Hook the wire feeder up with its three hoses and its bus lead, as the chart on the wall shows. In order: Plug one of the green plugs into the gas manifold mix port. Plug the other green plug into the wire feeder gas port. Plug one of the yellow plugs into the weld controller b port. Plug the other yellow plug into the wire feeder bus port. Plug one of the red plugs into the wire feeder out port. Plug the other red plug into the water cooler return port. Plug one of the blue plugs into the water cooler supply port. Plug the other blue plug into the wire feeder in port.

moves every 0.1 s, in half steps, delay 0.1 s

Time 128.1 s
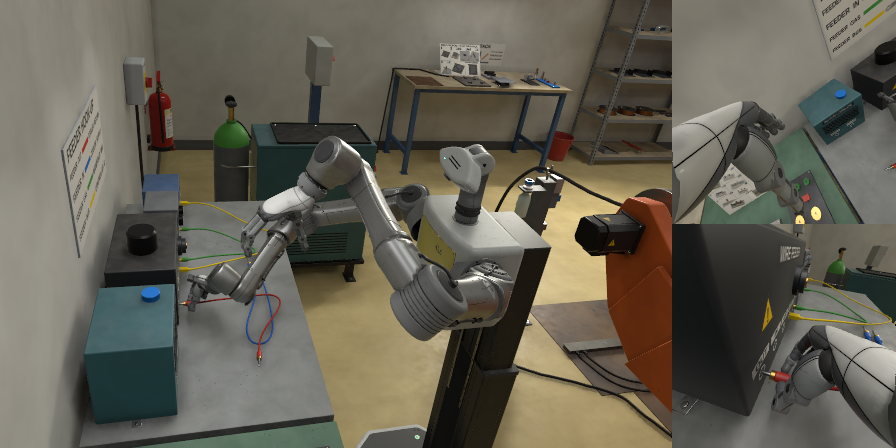C529 R407778599455589490479500598008t517533622i519566624m507549568r489547560e492713644 L483653499500600500597500524104t509510633i525388635m506387635r489387631e556636437

Rt500501500i500502500m500499506r500497506
Ri500501500m499500506r500497507
Rm499500507r500498507
Ri500498500m499499507r500499506
Rt501504500i501495500m500499506
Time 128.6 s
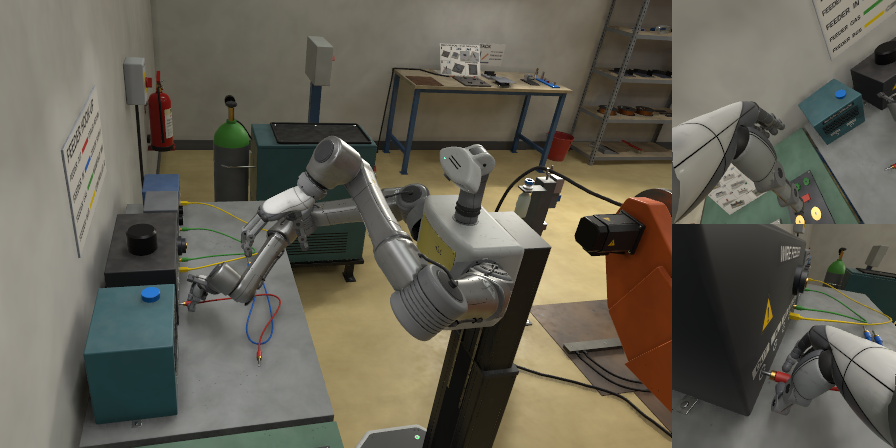C529 R407778599455589490479500598009t517533622i518568624m507548576r489544568e492713644 L483653499500600500597500524104t509510633i525388635m506387635r489387631e556636437

hold
Rt501504500i501495500
Rt500500501i500499500
Rt501509497i501491495m500500498r500500499
Rt502518493i503483490m500500496r500500497
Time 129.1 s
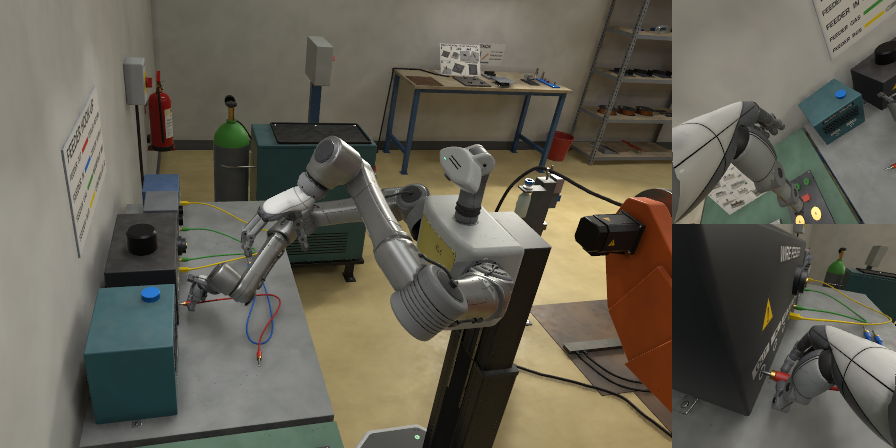C529 R407778599455589490479500598004t517535623i519564624m507547580r489543571e492713644 L483653499500600500597500524104t509510633i525388635m506387635r489387631e556636437

Rt503525489i505477486
Rt502523490i504478487m500500497r500500497
Rt502524490i503478487m500500497r500500497
Rt503524489m500500497r500500497
Rt502524489m500500497r500501497
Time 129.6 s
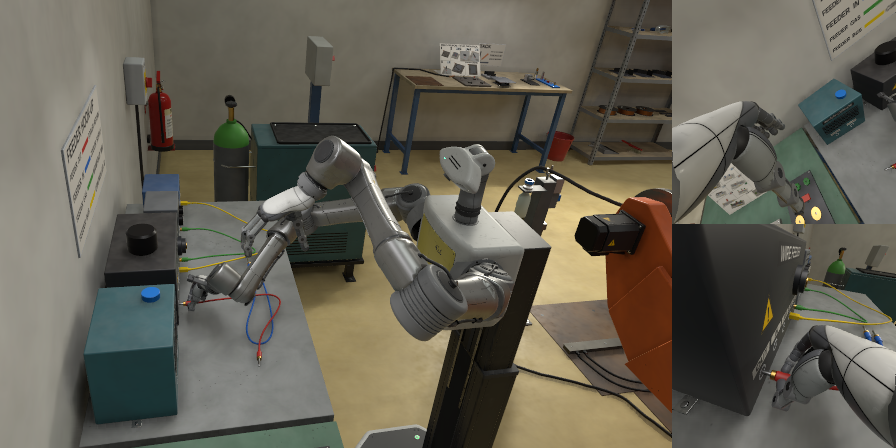C529 R407778599455589490479500598001t518538622i520562623m507547575r489543567e492713644 L483653499500600500597500524104t509510633i525388635m506387635r489387631e556636437

Rt503523490i504478487m500500497r500501497
R500498500t502523490m500500497r500501497
R494498498t502523490m500500497r500501497
R486498497t502524490m500501497
R478498495t502524490r500501498
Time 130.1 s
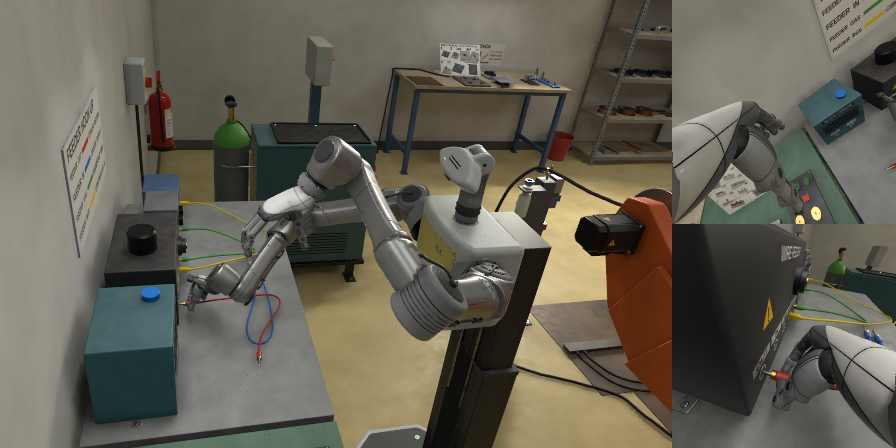C529 R407778599455589490479500598001t518538622i519562623m507547570r489545562e492713643 L484653499500600500597500524104t509510633i525388635m506387635r489387631e556636437

R474498493t502524490m500501498r500501499
R472498494t502524490r500501499
R478500495t502524490
Rt503524490
R488498499t502523490
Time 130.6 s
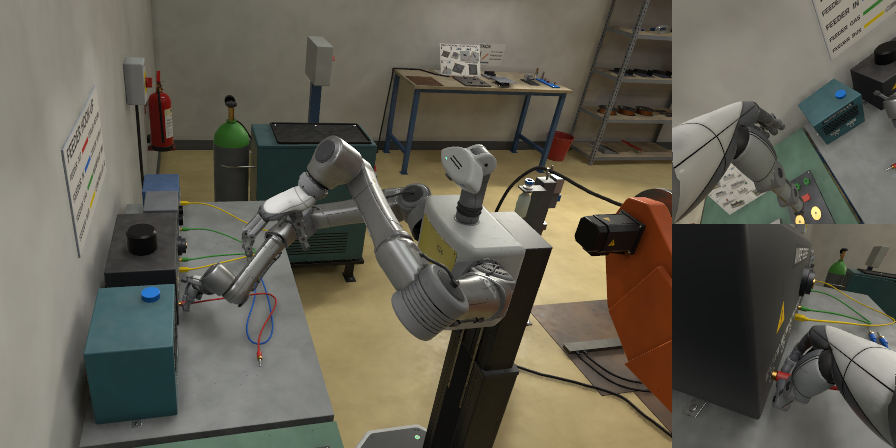C529 R404778598455589490479500598002t518538621i519562622m507548567r489546560e491713639 L484653499500600500597500524104t509510633i525388635m506387635r489387631e556637437

Rt503523490
Rt503524490
Rt502523490
Rt502523490
Rt502523490
R494498498t502523490
R498498500t502523491
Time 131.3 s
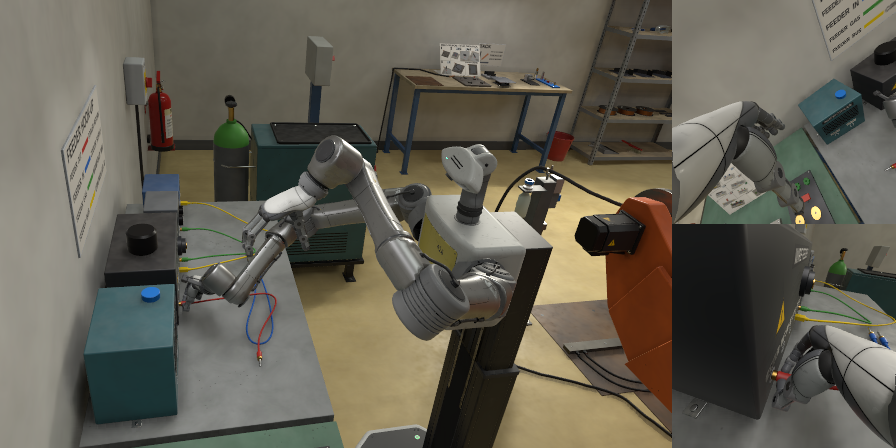C529 R403778598455589490479500598002t518538621i519562622m507548567r489546560e491713639 L484653499500600500597500524104t509510633i525388635m506387635r489387631e556637437

R500498502t502523490
R502498502t502518493i504483491
Rt500506498i501494498
R502498500t500499500i500500501
Ri500501500
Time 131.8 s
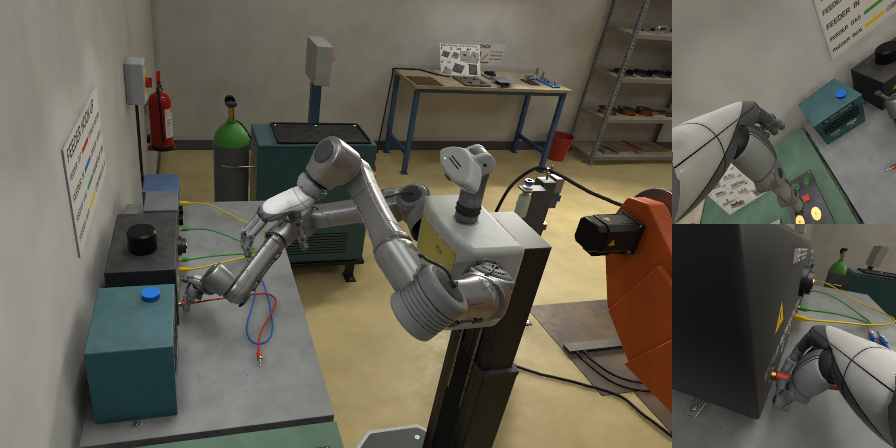C529 R404778598455589490479500598002t518537621i519562623m507548567r489546560e491713640 L483653499500600500597500524104t509510633i525388635m506387635r489387631e556637437

hold
Rt500500499i500501499
Rt500498499i500502499
hold
Rt500498500i500502500
R506490502t499496501i499505501m500499504r500499503
R510480503i499505501m500499506r500499506e496486506
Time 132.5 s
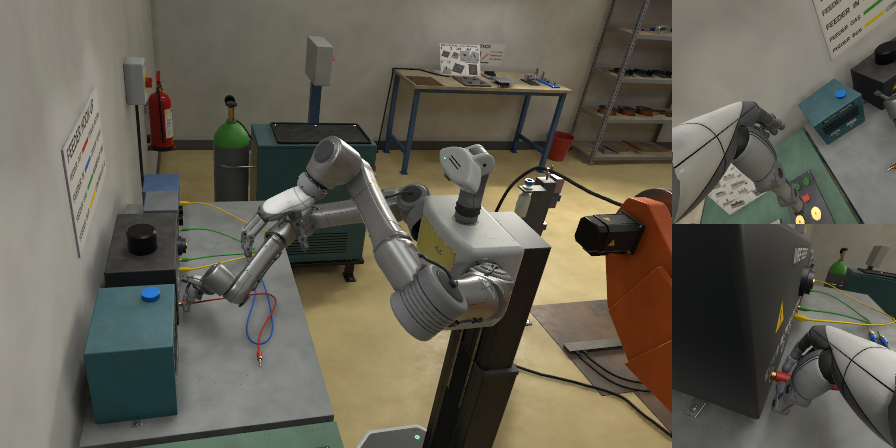C529 R404778598455589490479500598008t517533621i519567622m507548568r489546560e491713640 L483653499500600500597500524104t509510633i525388635m506387635r489387631e556636437

R522464505i499504501m500500506r500499506
R534452508500498500500m500500507r500499506
R548448505500490502500i500501500m500500506r500499505
R558454503500484502500i500501500m500499505r500499504
R562468495498474504500m500500502e515480557
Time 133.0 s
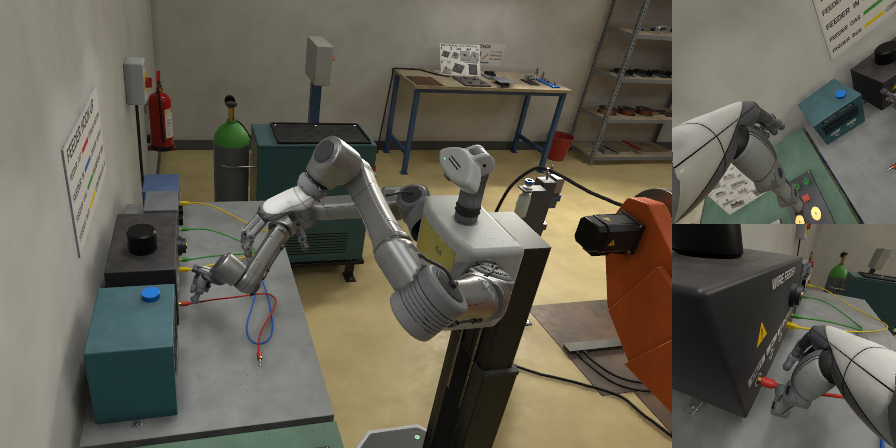C529 R413767599455588488473499596013t516530622i518572623m507547579r489544570e493708652 L483653499500600500597500524104t509510633i525388635m506387635r489387631e556637437

R557480487498466504500m500500502
R555492483498462504500m500500501
R553498479498462504500e527510547
R547500477498462506500e530522544
R541498478496460506500
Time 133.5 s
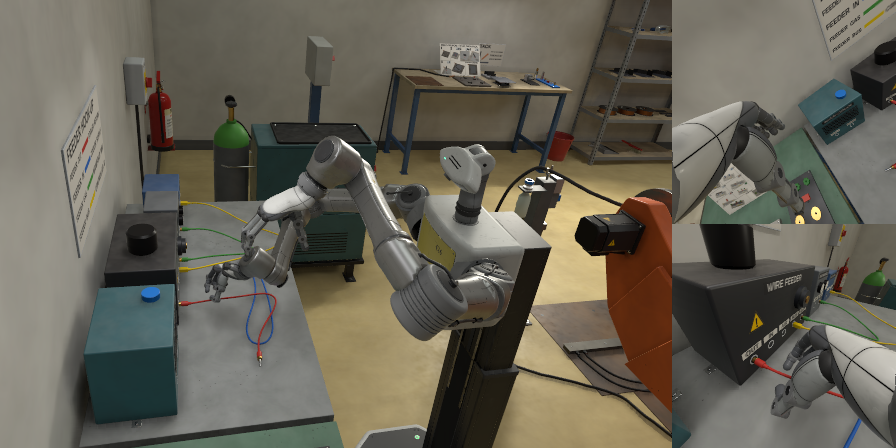C529 R427765594457586473444498583013t516530622i518572623m507547580r489544571e499707665 L483653499500600500597500524104t509510633i525388635m506387635r489387631e556636437

R537498478494460506500
R537498478494460506500
R541500478494462506500
R543498478494462504500
R545500478494460504500e522488535
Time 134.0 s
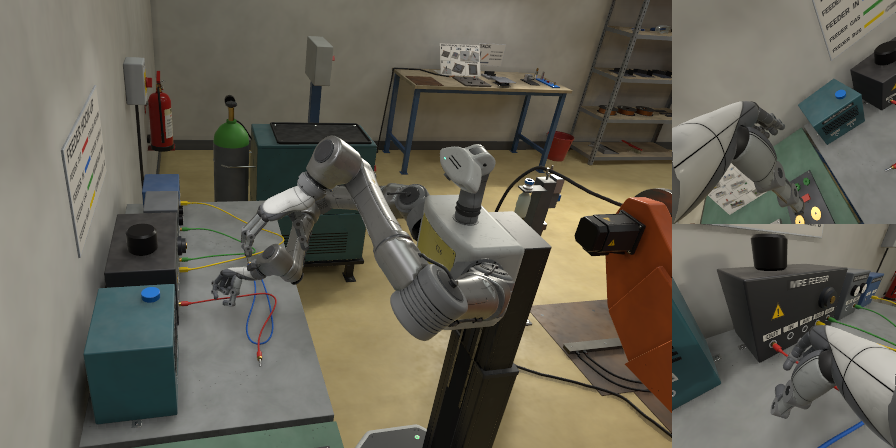C529 R435765588464583458422498562013t516530622i518572623m507547580r489544571e504707674 L483653499500600500597500524104t509510633i525388635m506387635r489387631e556636437

R543498480494460504500
R545500480494460504500
R545498478494460504500
R545500478492460504500
R543498480492460502500
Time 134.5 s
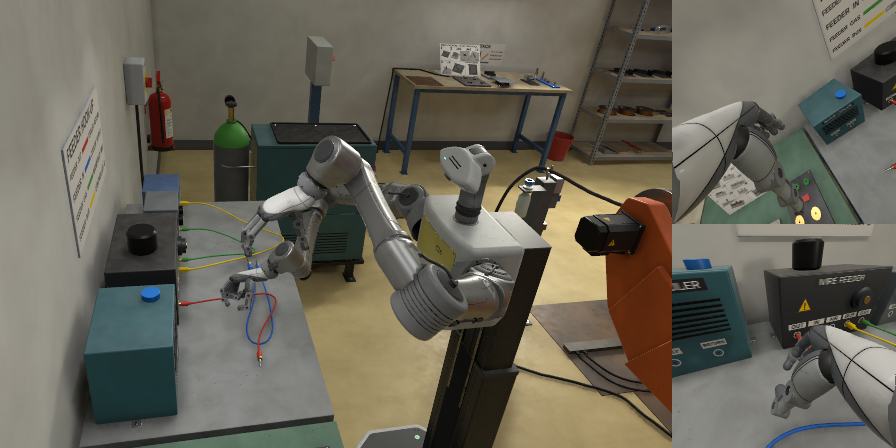C529 R447765582478580444405496532013t516530622i518572623m507547580r489544571e510705682 L483653499500600500597500524104t509510633i525388635m506387635r489387631e556637437

R543500480492460502500e517490521
R543500478492462502500
R543508478492462500500
R543516478492460500500
R539524478492462500500
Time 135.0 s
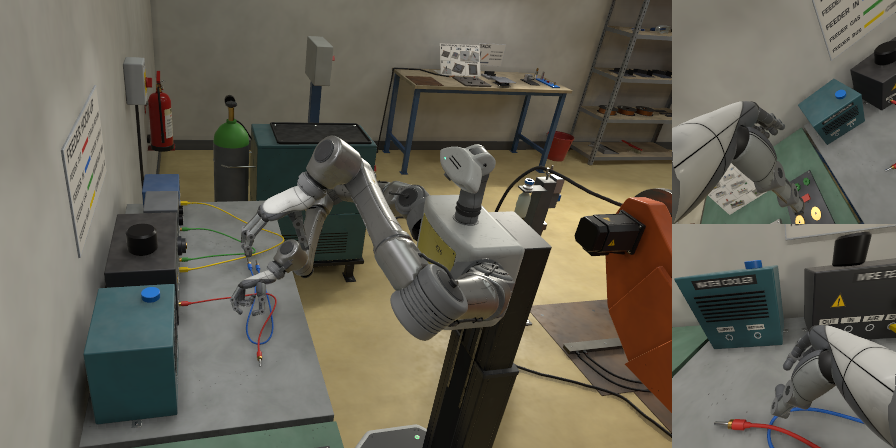C529 R458766576497576435400496499013t516530622i518572623m507547580r489544571e515704688 L483653499500600500597500524104t509510633i525388635m506387635r489387631e556637437

R537528480494466500500
R529524484496474498500
R520518491496482498500
R510508493
R504502498
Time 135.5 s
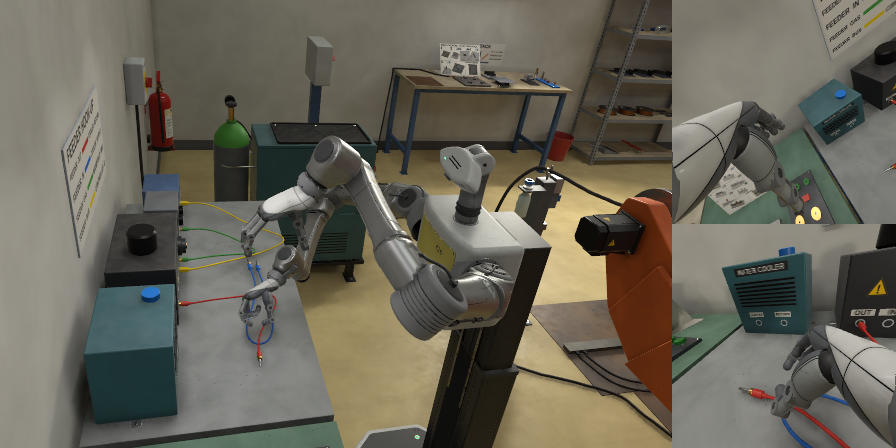C529 R466772572513573433403495476013t516530622i518572623m507547580r489544571e517709688 L483653499500600500597500524104t509510633i525388635m506387635r489387631e556637437

hold
hold
R507512484
R512530463500502502500
R515546445500504502500e484558455
R515552439500506502500
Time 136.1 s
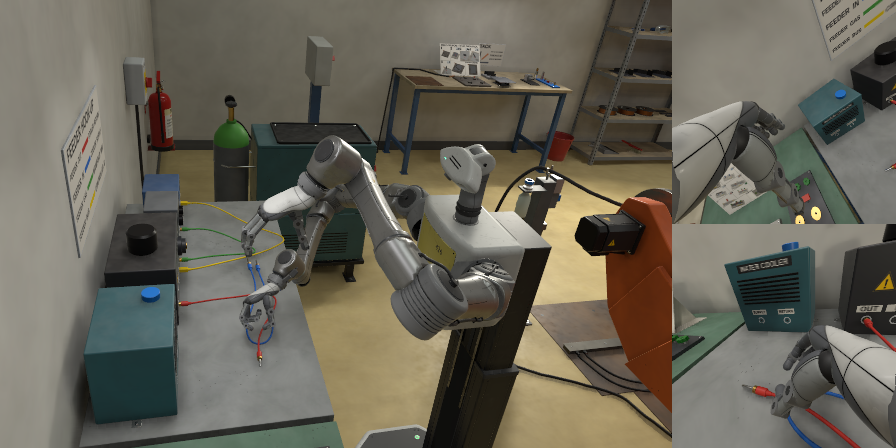C529 R467775569513573433403495476013t516530622i518572623m507547580r489544571e517713686 L483653499500600500597500524104t509510633i525388635m506387635r489387631e556637437

R515552447500506500500
R512546461
R507532480
R506520492
R504510498
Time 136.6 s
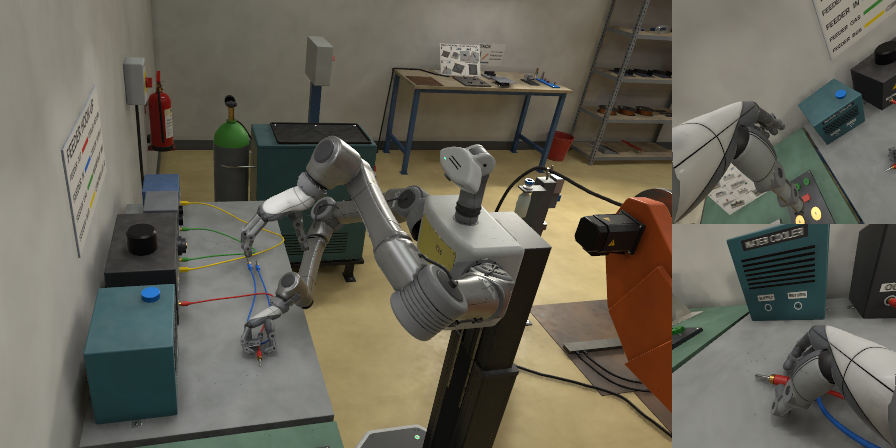C529 R470787557511573432402495479013t516530622i518572623m507547580r489544571e516727676 L483653499500600500597500524104t509510633i525388635m506387635r489387631e556637437

Rr500499501
Rr500499502
Rt500501500i500499500
Rt500504500i500495500
hold
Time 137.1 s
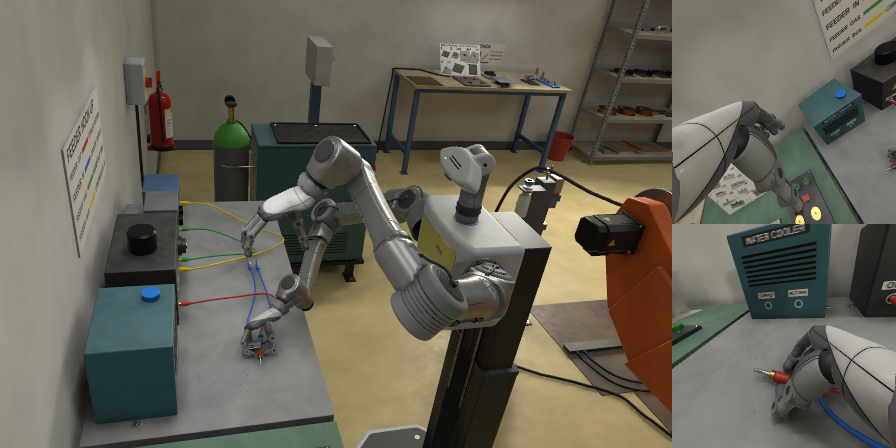C529 R470788557510573433402495479013t516530622i518572623m507547580r489543570e516728676 L483653499500600500597500524104t509510633i525388635m506387635r489387631e556637437

Rt501504500i501495500
Rt501504500i501495500
Ri501495500
Rt500504500i500495500
Rt500503499i500496498r500500501
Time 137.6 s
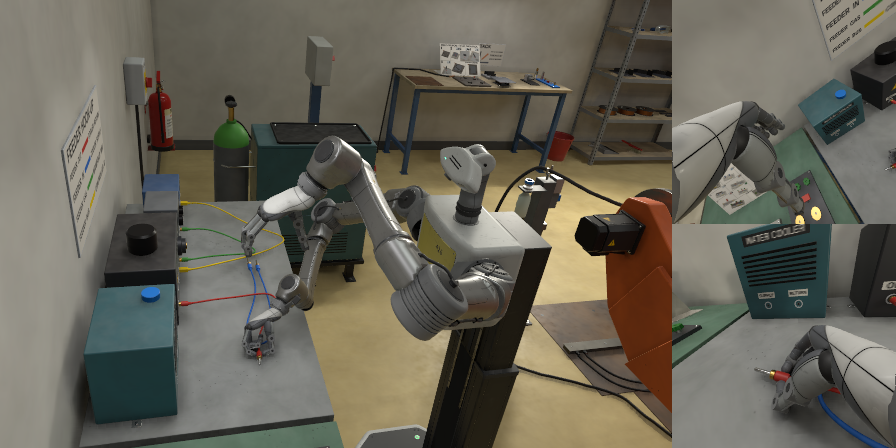C529 R470788557510573433402495479004t517535622i519565624m507547580r489543570e516728676 L483653499500600500597500524104t509510633i525388635m506387635r489387631e556637437

Rt501513496i502486493m500500497r500501499
Rt502522491i504478487r500500497
R504498500t503525490i505477486m500500496r500500497
R504480500t503524490m500500497r500500497
R502458500t503524490m500500497r500500497
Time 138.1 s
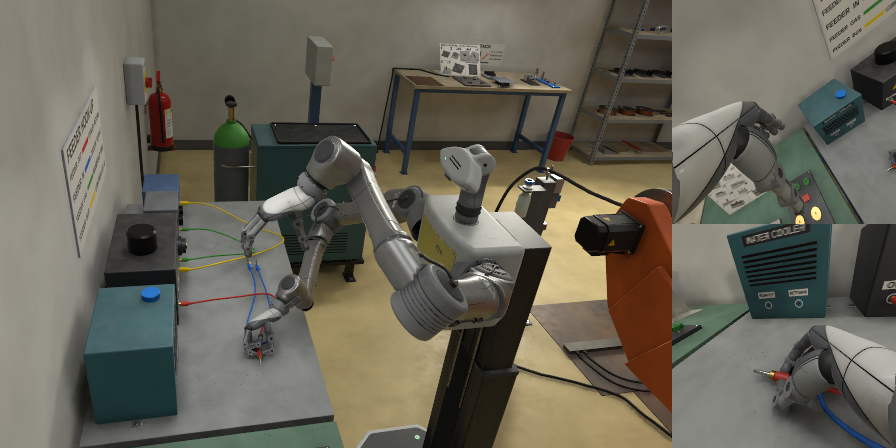C529 R470788557510573433402495479001t518537622i520562623m507547577r489544568e516728676 L483653499500600500597500524104t509510633i525388635m506387635r489387631e556637437

R502444500t502524490m500500497r500501497e478456507
R502446500t503524490m500500497r500501497
R502464500t503524490m500500497r500501497
Rt503524489m500500497r500501497
R502496500t503524489m500500497
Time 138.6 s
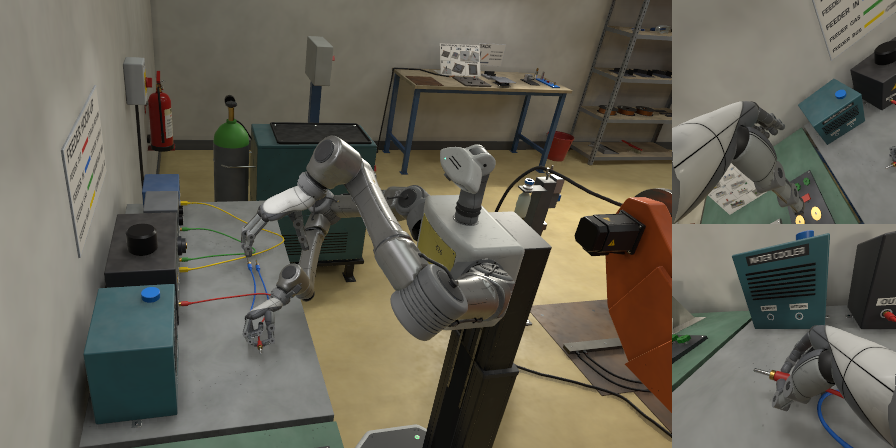C529 R470778557510573432402495480001t518538622i519562623m507547571r489545562e512719678 L483653499500600500597500524104t509510633i525388635m506387635r489387631e556637437

Rt503524490m500501497r500501498
R502496500t503524490
R500486500502504500500t503524490i505477486m500501499
R498470498502506500500t503524490m500501499
R496446496502512502500t503524490
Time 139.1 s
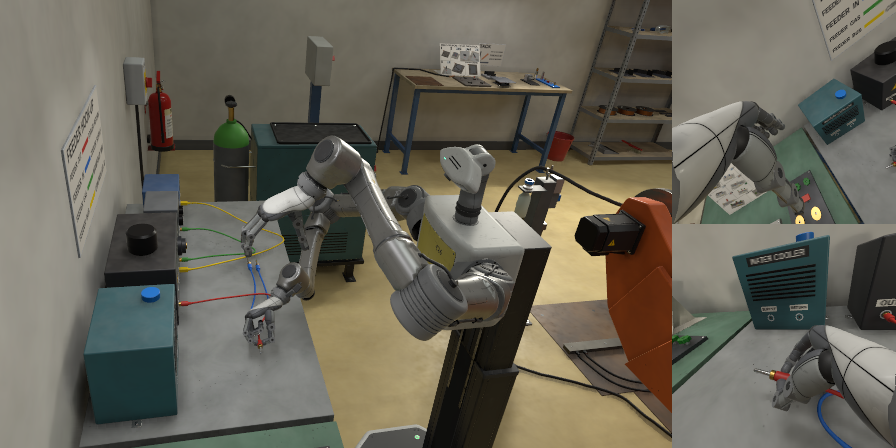C529 R469776557509573433402495481001t518538622i519562623m507548568r489546560e511717678 L483653499500600500597500524104t509510633i525388635m506387635r489387631e556637437

R494426496502518502500t503524490
R490408495502524500500t503524489e469446490
R486404493504528500500t503524489e463442482
R483414491504532500500t503524490e462456470
R483434491506534498500t502524490e464474462
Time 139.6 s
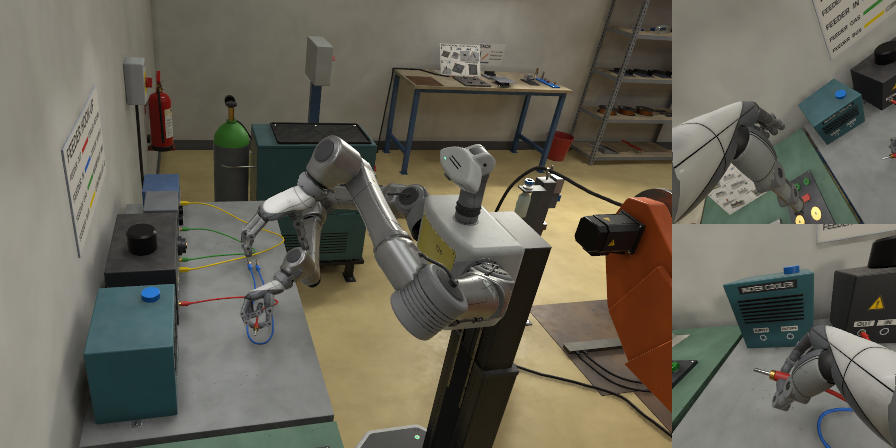C529 R466758556498574433400495497002t518538621i519562623m507549567r489546560e506708676 L483653499500600500597500524104t509510633i525388635m506387635r489387631e556636437

R481458489506536498500t502524490e465494450
R479478489506540498500t503524490e465506442
R479490489504542498500t502524490e466514434
R479496489506542498500t502524490
R477498487506542498500t502524490
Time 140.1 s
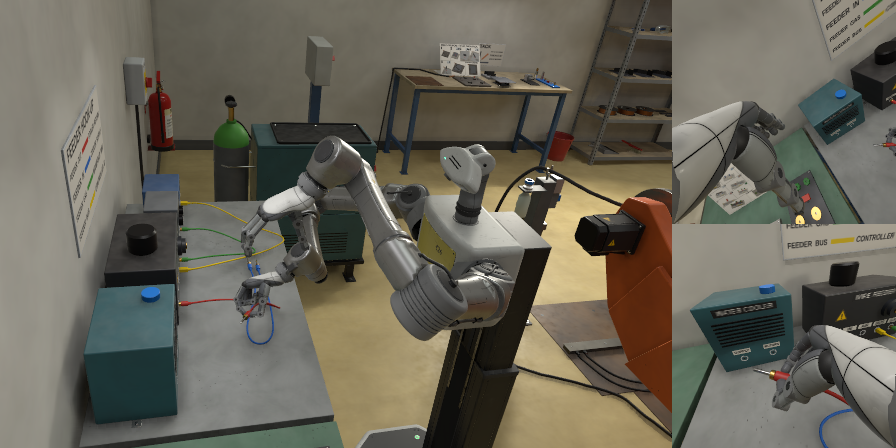C529 R459748554477577440406497533002t518538622i519562623m507549567r489546560e497707662 L483653499500600500597500524104t509510633i525388635m506387635r489387631e556636437

R477500487506542498500t502524490
R477498487504542498500t502524490
R477498487504542496500t502524490e478514423
R477498487504542496500t502524490e480510423
R477498487504542496500t502524490
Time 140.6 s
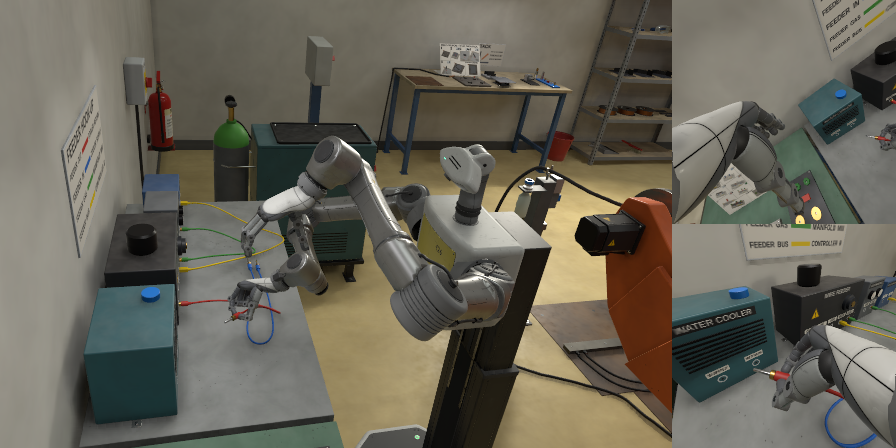C529 R453749552462580453421498561002t518538622i519562623m507549567r489546560e492711647 L483653499500600500597500524104t509510633i525388635m506387635r489387631e556636437

R477502489504542496500t502524490
R477508489504542496500t502524490
R475524489502540498500t502524490
R475546489502540498500t502524490e504528428
R475570491502538496500t502524490e510534431
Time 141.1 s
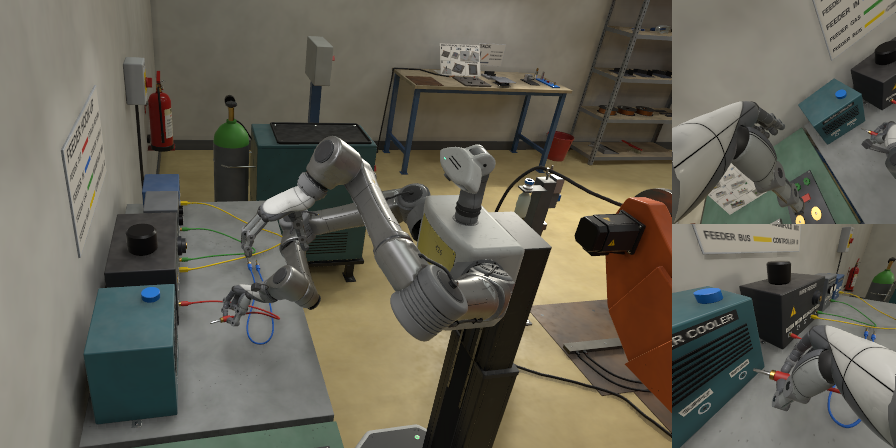C529 R445752549451582472450499586002t518538622i519562623m507549567r489546560e491718626 L483653499500600500597500524104t509510633i525388635m506387635r489387631e556636437

R477586489502534496500t502524490e516540433
R475588491500528498500t502523490e521540441
R473580491500520498500t502523490e525544447
R472562494500512500500t502524490e526542457
R476544495500506500500t502523490e524538467
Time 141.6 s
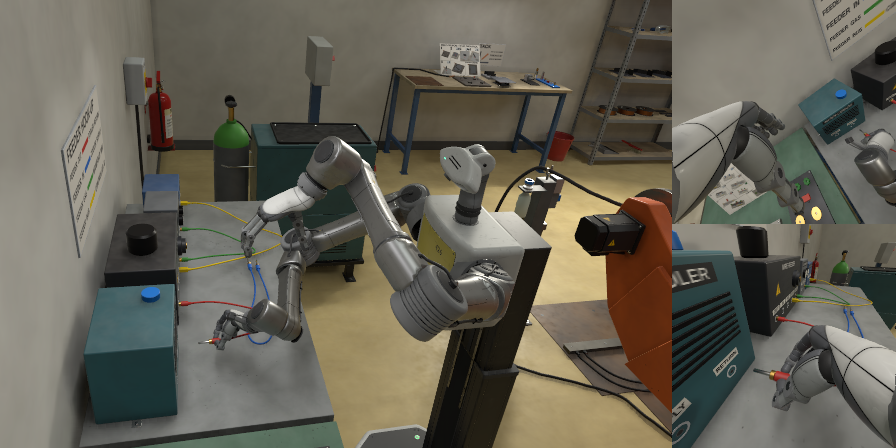C529 R438773547448584486472499596002t518538621i519562623m507549567r489546560e496728612 L483653499500600500597500524104t509510633i525388635m506387635r489387631e556636437

R482524497t502523490e519526477
R490512499t502523490e513518485
R494504500t502523490
Rt502523490
Rt502523490
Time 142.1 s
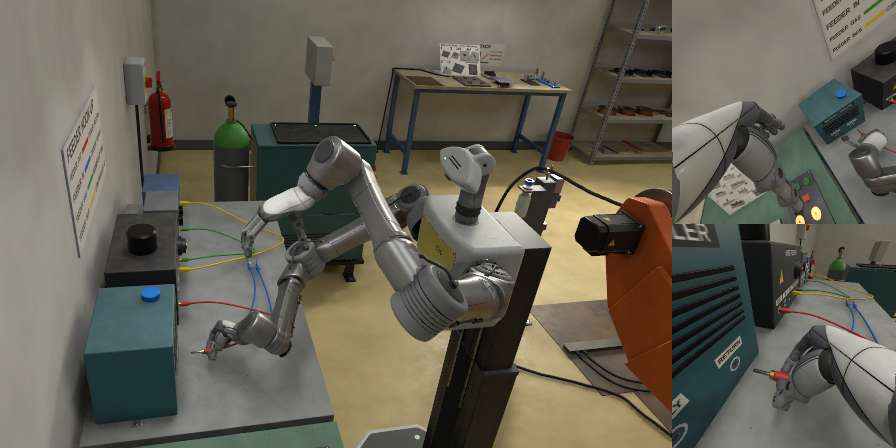C529 R434778546448584486474499597002t518538621i519562623m507549567r489546560e499732609 L484653499500600500597500524104t509510633i525388635m506387635r489387631e556636437

Rt502523490
Rt502523490
Rt502523490
R502498504t502523491
Rt502523491
R502498504t502523491
Rt502523490
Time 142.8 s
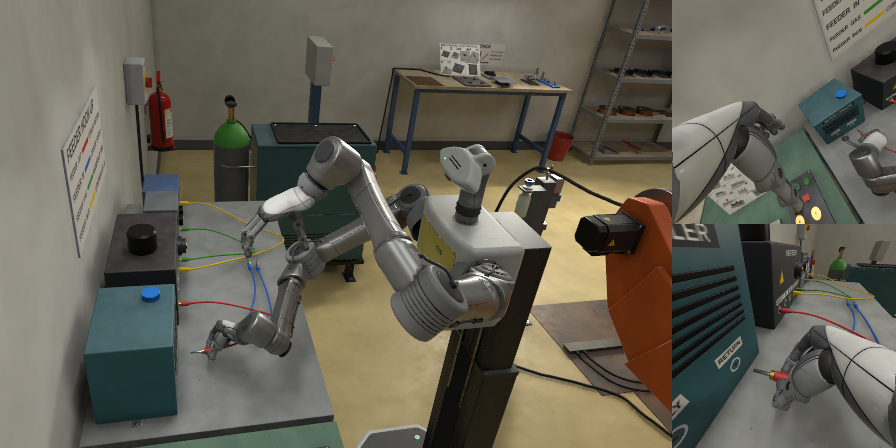C529 R434778546448584486474499597002t518538622i519562623m507549567r489546560e499732609 L483653499500600500597500524104t509510633i525388635m506387635r489387631e556636437

Rt502523490
Rt502523490
Rt502523490
Rt502523490
Rt502523490
Rt502523490
Rt502523490
Rt502523490
Rt502523490
R498498500500502500500t502523490
R486498497500504500500t502523490e509508477
R476498495498506500500t502523490e512512467
R472500494498506500500t502523490e514512461
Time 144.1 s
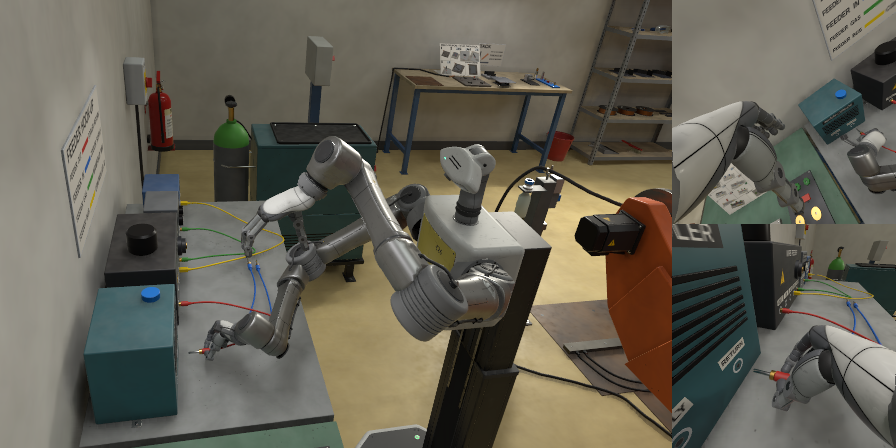C529 R431778545448584487476500597002t518538621i519563623m507549567r489546560e500733606 L484653499500600500597500524104t509510633i525388635m506387635r489387631e556636437

R476498495500506500500t502523490e512506463
R482498497t502523490
R488498499t502523490
R490498499t502523490i505477485
R488498501t502523490
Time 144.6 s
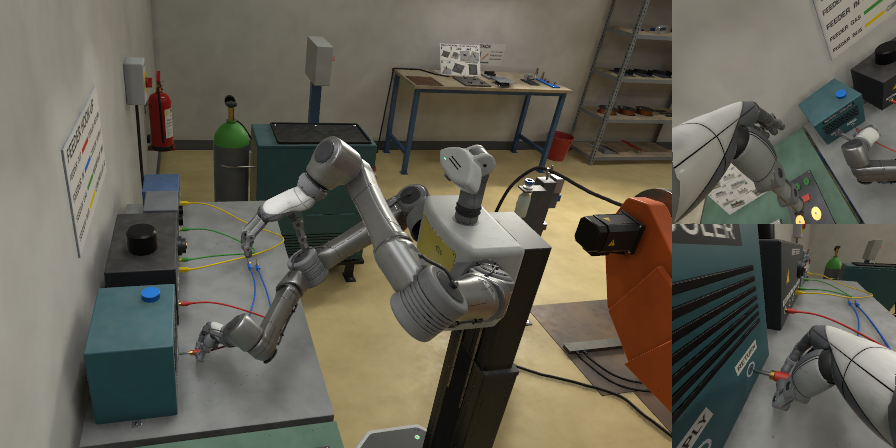C529 R426778544448584489479500598002t518538621i519563623m507549567r489546560e501734601 L484653499500600500597500524104t509510633i525388635m506387635r489387631e556636437

R488496499t502523490
R490496501t502523490
Rt502523491
Rt502523491
Rt502523490
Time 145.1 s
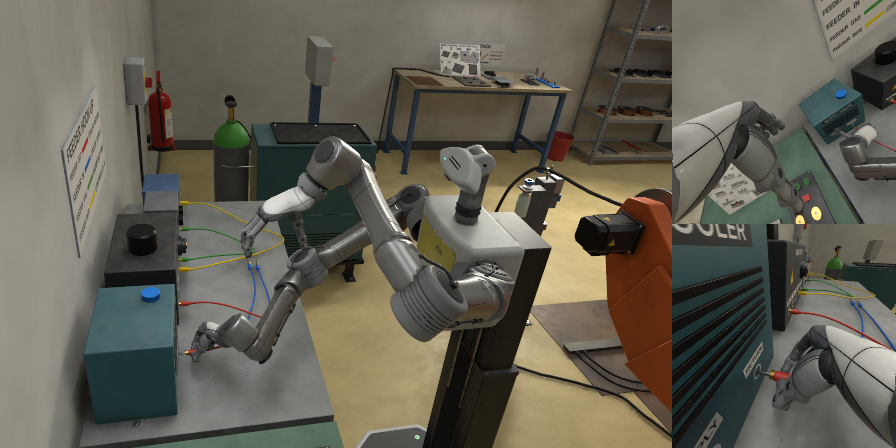C529 R424778544447584489479500598002t518538622i519563623m507549567r489546560e501732599 L483653499500600500597500524104t509510633i525388635m506387635r489387631e556636437

R502498502t502523490
Rt502523490
Rt502523491
Rt502523491
Rt502523491
Rt502523490
Rt502523490
R498498502t502523490
R490498501t502523491
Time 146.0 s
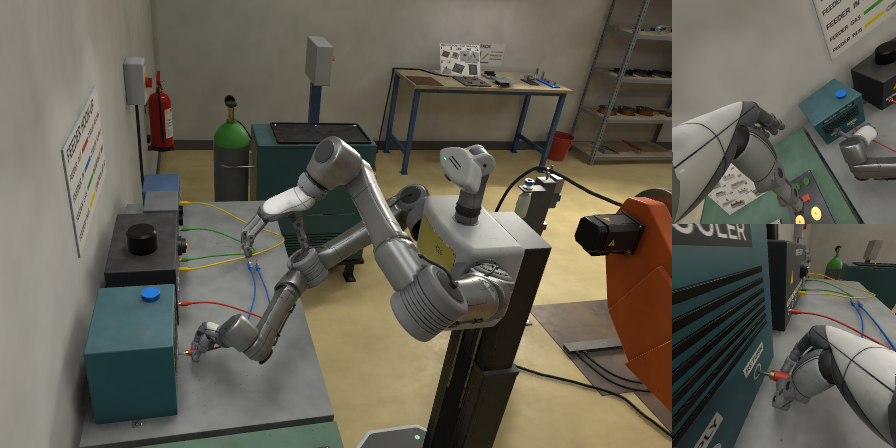C529 R424778543447584489479500598002t518538621i519563623m507549567r489546560e501732599 L484653499500600500597500524104t509510633i525388635m506387635r489387631e556636437

R484498497t502523491
R480498495t502523491
R478500495t502523490
R476498497t502523491
R474498497t502523491
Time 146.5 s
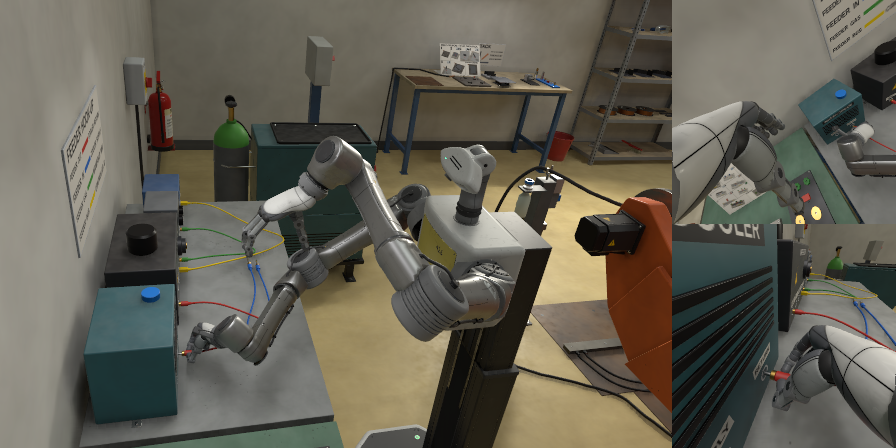C529 R420778543447584489479500598002t518538621i519562623m507549567r489546560e501731595 L484653499500600500597500524104t509510633i525388635m506387635r489387631e556636437

R478500497t502523491
R484498497t502523491
R488498499t503524491i505478487
Rt503524491
Rt503524490
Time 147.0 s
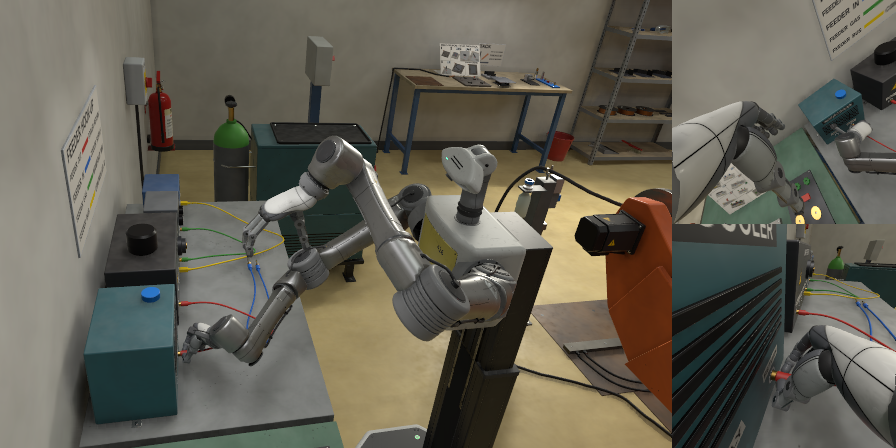C529 R418778542447584489479500598002t518538621i519562623m507549567r489546560e501729593 L484653499500600500597500524104t509510633i525388635m506387635r489387631e556637437

Rt503523490
Rt503523491
Rt503523491
R492498500t503523491
R496498500t503523491
R500498502500502500500t503524490
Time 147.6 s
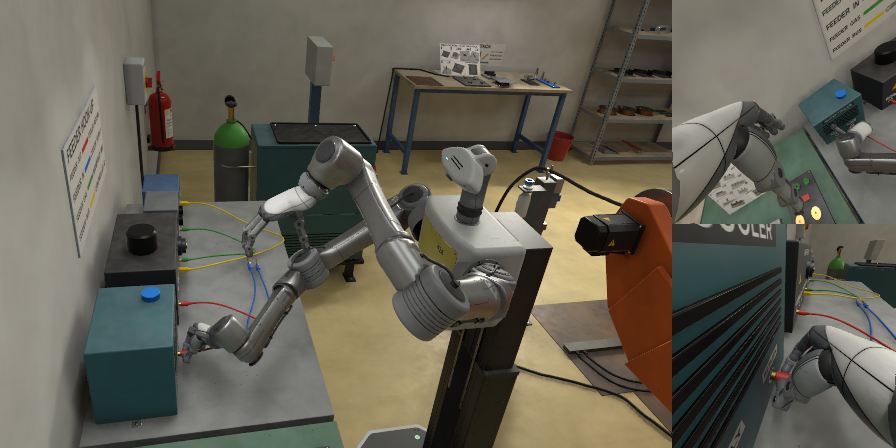C529 R418778542447584489479500598002t518538621i519562623m507549567r489546560e501729593 L484653499500600500597500524104t509510633i525388635m506387635r489387631e556637437

R504498502t503523491
Rt501512496i502488494
Rt500500499i500499500
Rt500499500i500501500
hold
